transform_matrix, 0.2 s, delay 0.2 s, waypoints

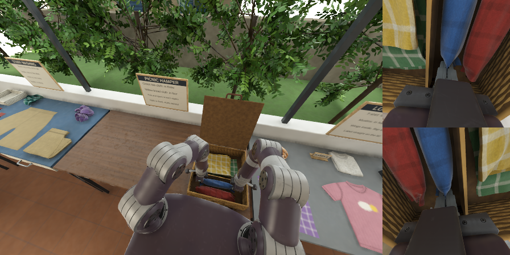R 363 -194 30, 0 0 -100, 100 1 0, 7. L 357 46 30, 0 0 -100, -100 -2 0, 6. Base. Head 15 48. Camera 19 19 959, 64 17 -75, 26 -97 0
right matrix: -0.014 1.000 0.002 0.363 1.000 0.014 0.000 -0.194 0.000 0.002 -1.000 0.030; gripper: 0.007
left matrix: 0.019 -1.000 0.005 0.357 -1.000 -0.019 -0.002 0.046 0.002 -0.005 -1.000 0.030; gripper: 0.006
base: 0.000 0.000 0.000
head: 0.262 0.839

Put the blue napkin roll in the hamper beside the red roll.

right matrix: -0.014 1.000 0.003 0.363 1.000 0.014 0.000 -0.195 0.000 0.003 -1.000 0.028; gripper: 0.006
left matrix: 0.019 -1.000 0.005 0.357 -1.000 -0.019 -0.002 0.046 0.002 -0.004 -1.000 0.030; gripper: 0.005
